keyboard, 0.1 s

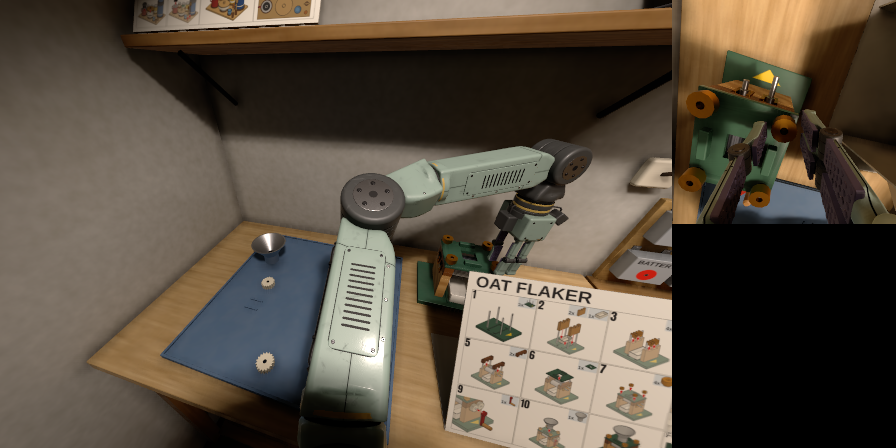R 399 378 403, 0 100 0, 2 0 -100, 36. Base. Camera 550, 0 56 83, 100 0 0

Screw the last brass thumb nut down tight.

> q12
